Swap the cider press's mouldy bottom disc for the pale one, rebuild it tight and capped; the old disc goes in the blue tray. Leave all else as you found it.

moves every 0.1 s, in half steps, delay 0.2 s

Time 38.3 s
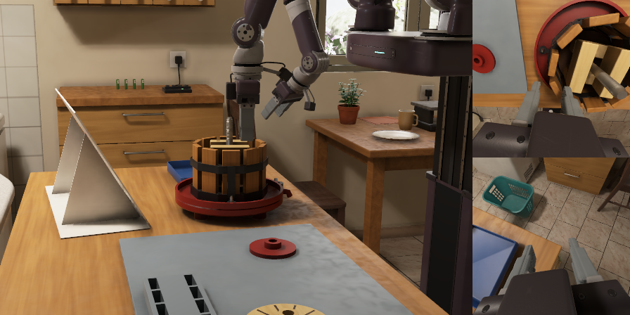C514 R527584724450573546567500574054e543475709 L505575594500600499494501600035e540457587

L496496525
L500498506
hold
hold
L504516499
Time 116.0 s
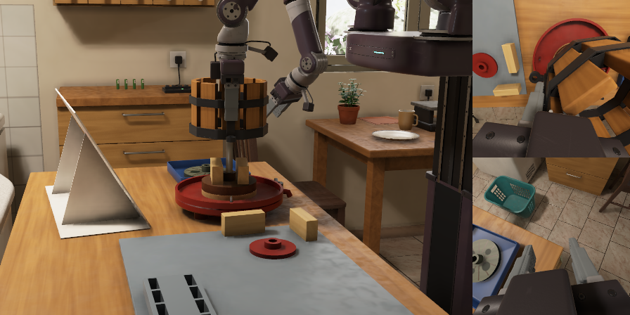C514 R525584724449573545566500575054e544475709 L497566591499600505494495600025e544455583

L504574501
L504568501
L504552501
L504534501
L504514501
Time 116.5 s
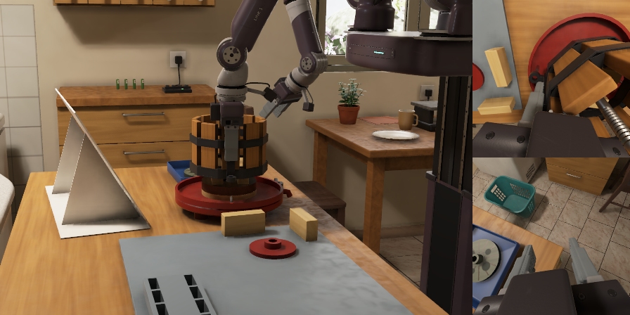C514 R525584724449573545566500575054e544474709 L497588591500600505494495600025e538472583

hold
hold
hold
L502492499506500500500
hold
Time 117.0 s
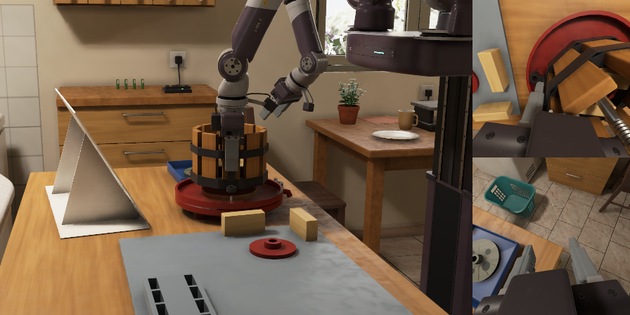C514 R525584724449573545566500575054e544475709 L497592591499600505494495600025e536477583

L503496501
L503502501
L504508501
L504510501
L504512501
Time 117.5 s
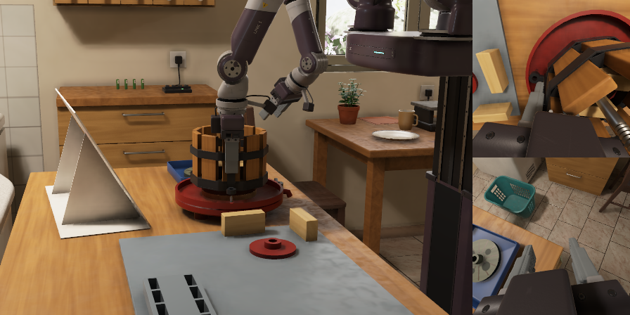C514 R525584724449573545566500575054e544475709 L497593591500600506494494600025e536478583

L503512501504500501500
L502512499503500501500
L501510497501500502500
L503508497498500501500
L502508495496500499500
